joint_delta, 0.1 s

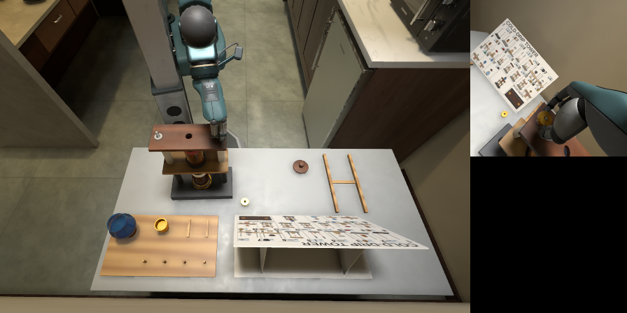R joints 95 5 125 12 0, 36 -476 323, 0 0 -100, -8 -100 0, 12, tips 10 27 124, 19 65 125, 7 45 69. Torso joints 637. Base. Camera -9 -842 787, 12 52 -85, 97 -24 -1

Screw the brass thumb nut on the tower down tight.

R500500500501500488t508505499i496496499m500500500
